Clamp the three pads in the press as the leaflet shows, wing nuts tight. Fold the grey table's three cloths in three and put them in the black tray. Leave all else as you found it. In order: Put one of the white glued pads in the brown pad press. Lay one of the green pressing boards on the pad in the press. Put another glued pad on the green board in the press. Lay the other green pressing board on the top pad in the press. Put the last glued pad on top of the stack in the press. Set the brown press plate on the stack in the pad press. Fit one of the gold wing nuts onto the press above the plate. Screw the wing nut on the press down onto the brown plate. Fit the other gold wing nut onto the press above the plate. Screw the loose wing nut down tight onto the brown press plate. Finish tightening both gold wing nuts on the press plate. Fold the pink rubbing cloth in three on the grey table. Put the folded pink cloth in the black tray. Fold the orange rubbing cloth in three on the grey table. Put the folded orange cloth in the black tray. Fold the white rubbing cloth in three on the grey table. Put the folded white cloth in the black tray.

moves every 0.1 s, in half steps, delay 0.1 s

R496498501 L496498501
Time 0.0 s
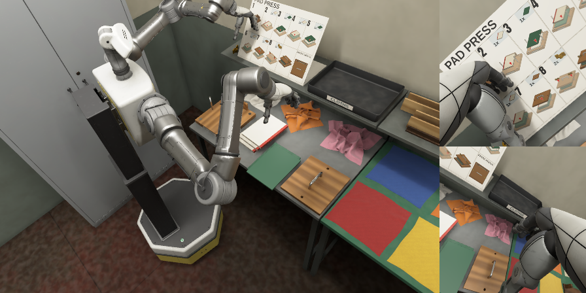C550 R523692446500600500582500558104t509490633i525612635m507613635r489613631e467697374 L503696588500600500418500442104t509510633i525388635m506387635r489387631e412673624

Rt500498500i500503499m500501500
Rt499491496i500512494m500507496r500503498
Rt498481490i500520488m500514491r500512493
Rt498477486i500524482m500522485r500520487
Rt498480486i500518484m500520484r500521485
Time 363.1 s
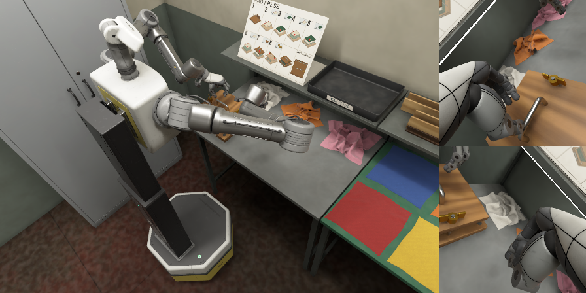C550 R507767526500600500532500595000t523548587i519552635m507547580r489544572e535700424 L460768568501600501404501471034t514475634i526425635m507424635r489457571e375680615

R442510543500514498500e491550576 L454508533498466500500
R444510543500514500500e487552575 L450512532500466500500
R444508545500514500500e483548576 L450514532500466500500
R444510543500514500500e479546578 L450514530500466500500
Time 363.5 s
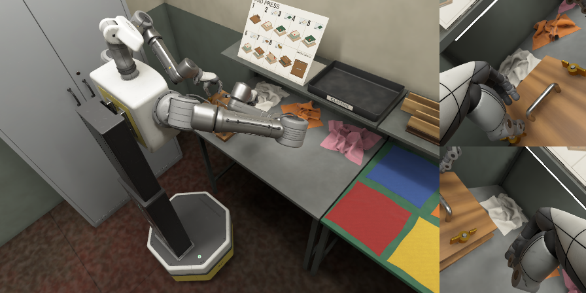C550 R496769535500600500542500591000t523548587i519552635m507547580r489544572e532711439 L450770575500600500414500449034t514475634i526425635m507424635r489457571e366683616

R444510541500514498500e475544577 L455512527502470502500
R449510538500514498500e474540573 L460510524502474502500
R453508537500514500500 L466508521502476500500
R460506532500512500500 L471508517500480500500
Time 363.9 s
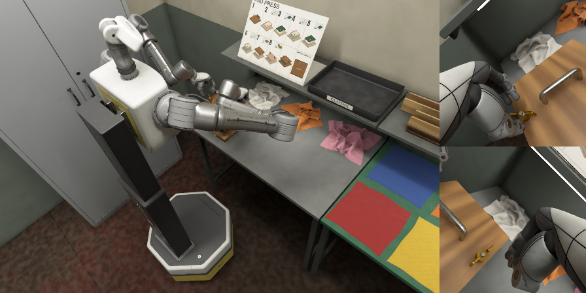C550 R485771544500600500552500586000t523548587i519552635m507547580r489544572e527719454 L441773581500600500427500432034t514475634i526425635m507424635r489457571e360686616

R463506526500510500500 L475506514500484500500
R468504521500508498500 L482504509502488500500
R473504518500506500500
R482502511502504500500
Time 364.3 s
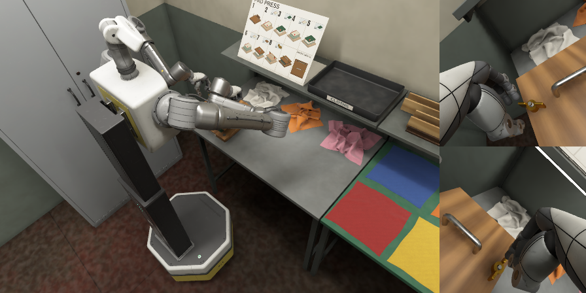C550 R478773550500600500557500582000t523548587i519552635m507547580r489544572e522724463 L437775584501600500435500424034t514475634i526425635m507424635r489457571e357687615

R493502505
hold
hold
hold
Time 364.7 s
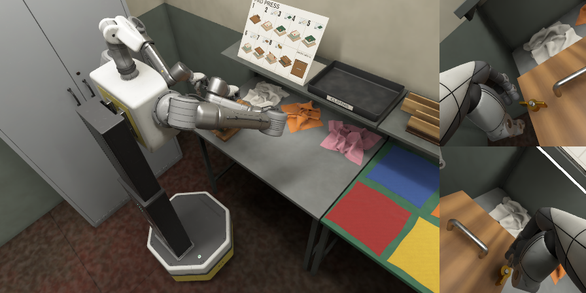C550 R476773552500600500558500581000t523548587i519552635m507547580r489544572e521725464 L437775584500600500435501424034t514475634i526425635m507424635r489457571e358687615

hold
hold
R503498494 L501498496
L501498494
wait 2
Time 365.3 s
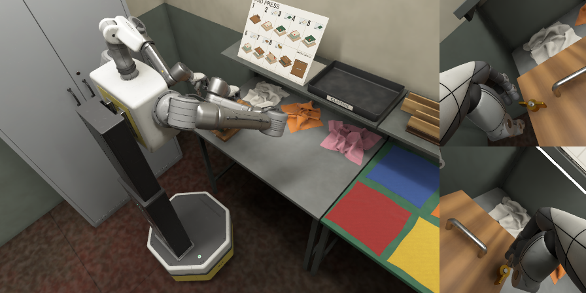C550 R477773551500600500558500581000t523548587i519552635m507547580r489544572e521725463 L437775584500600500435501424034t514475634i526425635m507424635r489457571e358687615

hold
R504524501e498502500
R506548503
R508552501500500500500
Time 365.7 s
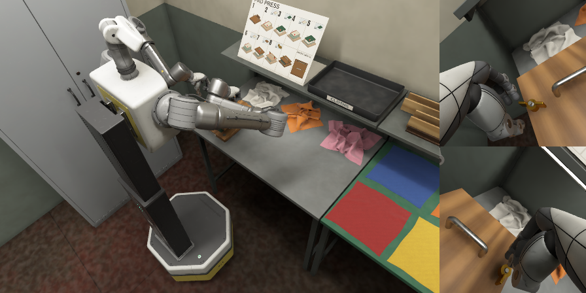C550 R478778552500600500558500581000t523548587i519552635m507547580r489544572e520726463 L437775584500600500435501424034t514475634i526425635m507424635r489457571e358687615

R508540499
R512526500 L500498498
R516518501
R523508496
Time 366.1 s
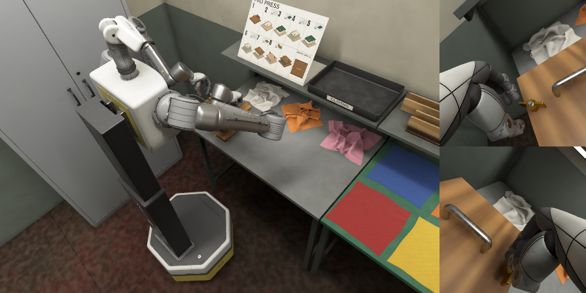C550 R480785552500600500558500581000t523548587i519552635m507547580r489544572e519728461 L437775584500600500435501424034t514475634i526425635m507424635r489457571e358687615

R530502491
R529498483e516484478
R523498473
R514498466
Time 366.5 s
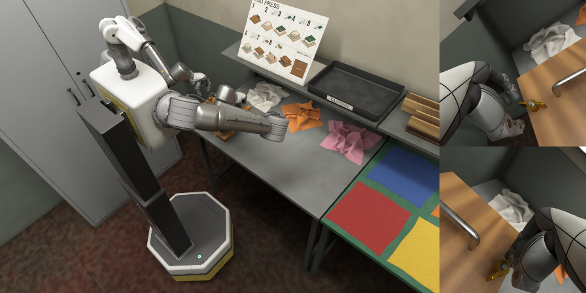C550 R485785550500600500558500581000t523548587i519552635m507547580r489544572e522726456 L437775584500600500435501424034t514475634i526425635m507424635r489457571e358687615

R506500463
R494498464i500498499
R485498467
R476500474
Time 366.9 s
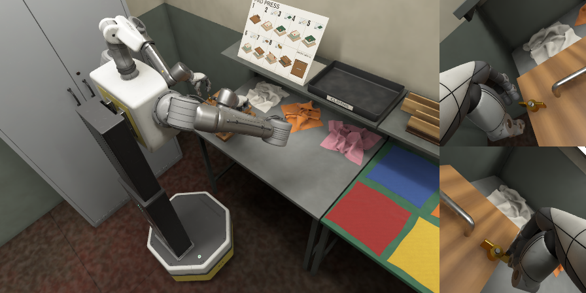C550 R485785543500600500559500581000t523548587i518554635m507547580r489544572e523727450 L437775584500600500435501424034t514475634i526425635m507424635r489457571e358687615

R469500481i501494498e493508505
R465500492
R465498502i501494498
R467498513i500496499
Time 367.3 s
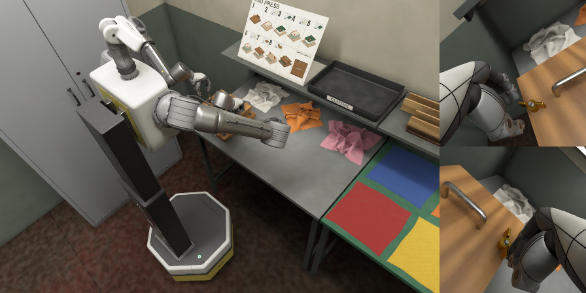C550 R479785541500600500559500581000t523548587i519551634m507547580r489544572e521729452 L437775584500600500435501424034t514475634i526425635m507424635r489457571e358687615

R472498522i500496499
R481500531i500499500
R490498535i499501500
R503498533
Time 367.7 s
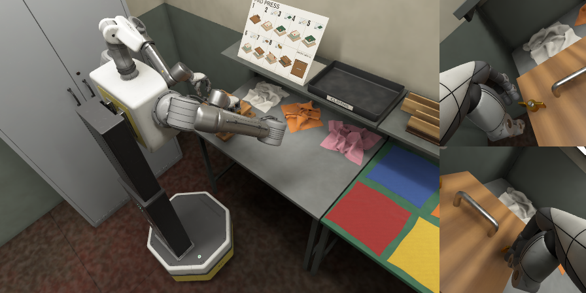C550 R475785547500600500558500581000t522547587i519548633m507547580r489544572e518731458 L437774584500600501435501424034t514475634i526425635m507424635r489457571e358687615

R513500531e502488523
R522500524i499504501
R530498515i498505502
R534498504i498506502
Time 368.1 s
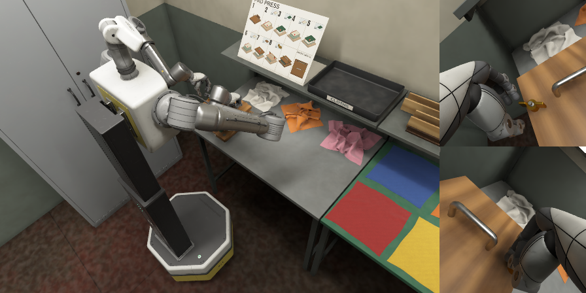C550 R479786552500600500558500581000t522547587i519548633m507547580r489544572e519729461 L437775584500600500435501424034t514475634i526425635m507424635r489457571e358687615

R535498496i499503501
R531498485i499504501
R527498474i499504501
R520498467
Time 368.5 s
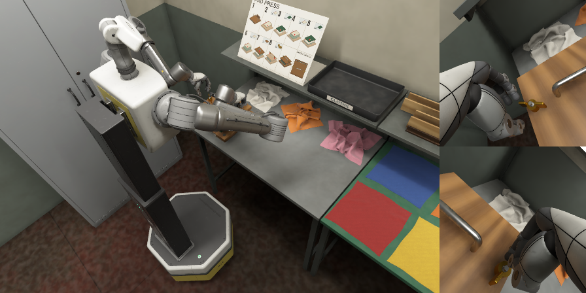C550 R485785550500600500558500581000t522548587i519550634m507547580r489544572e521727457 L437775584500600500435501424034t514475634i526425635m507424635r489457571e358687615

R510500463i498505501e513490472
R498500463
R488500463i499504501
R477500470i499504501
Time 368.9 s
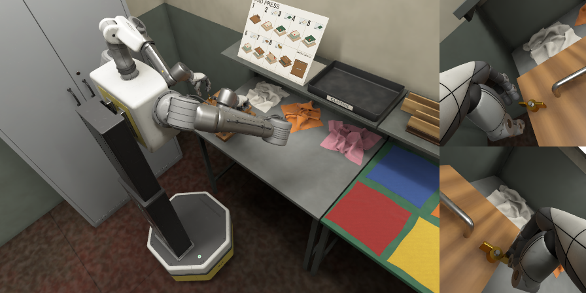C550 R486785544500600500558500581000t523548587i518553635m507547580r489544572e523726451 L437775584500600500435501424034t514475634i526425635m507424635r489457571e358687615

R471500477
R465498488
R464498498i499501500
R466500510i499500500
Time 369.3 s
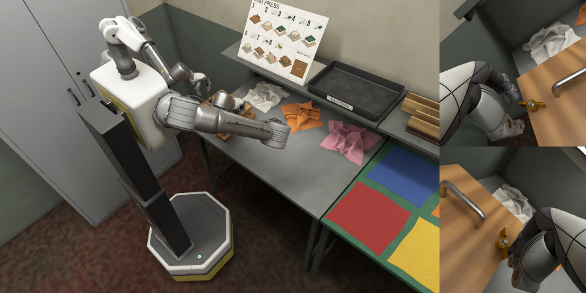C550 R480786541500600500559500581000t523548587i518555635m507547580r489544572e522729450 L437775584500600500435501424034t514475634i526425635m507424635r489457571e358687615

R471500517
R479498515i499500500
Ri500499500
Ri500499499
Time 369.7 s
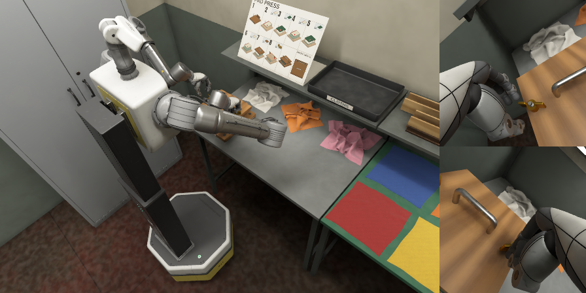C550 R476786543500600500559500581000t523548587i518553635m507547580r489544572e519731455 L437774584500600500435501424034t514475634i526425635m507424635r489457571e358687615

Ri500499500
R498500502
R496500513i499503501e499494518
R494500525i499501500
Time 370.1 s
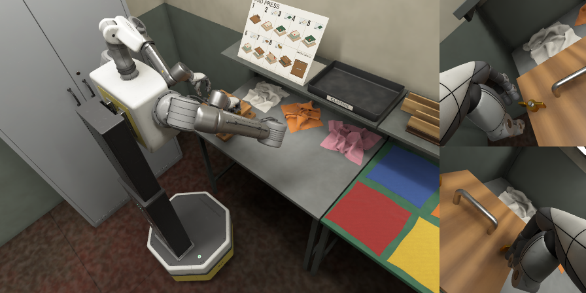C550 R475786544500600500559500581000t523548587i519551634m507547580r489544572e518731456 L437774583500600501435501424034t514475634i526425635m507424635r489457571e358687615

R501500533
R508500534
R518500527i499504502
R527500519
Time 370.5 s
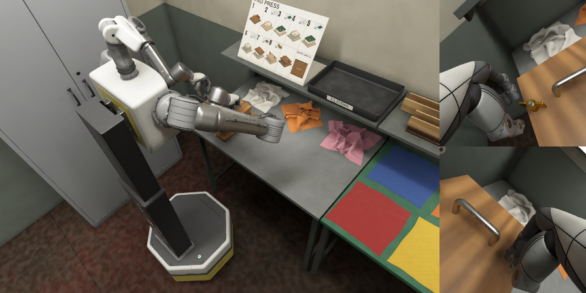C550 R477786551500600500558500581000t523548587i519549633m507547580r489544572e518730461 L437775584500600500435501424034t514475634i526425635m507424635r489457571e358687615

R533498508
R536498500
R532498489i499501500e517482483
R528498478
